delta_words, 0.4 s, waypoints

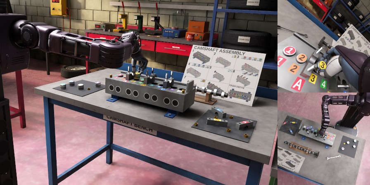R 8 307 1264, -4 100 3, 60 0 80, 25, tips 13 19 104, 20 55 105, 6 57 105, -9 36 47, -18 35 43. Base. Camera 445, 2 31 95, 100 -5 0

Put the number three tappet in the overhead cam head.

R left 1 down 4 away 1 cw 1 close 15t503525492i498487495m499489496r500499501l500500500 B500500500
